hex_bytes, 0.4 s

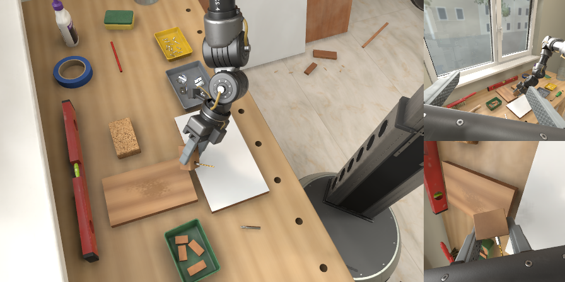R -28 748 388, -41 81 -43, 57 59 57, 39. L 508 257 77, -97 7 22, 24 27 93, 110. Camera 1710, 3 86 50, 100 -3 0

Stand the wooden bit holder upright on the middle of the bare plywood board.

8596758FE8DF70EE02BED800800800800800800000
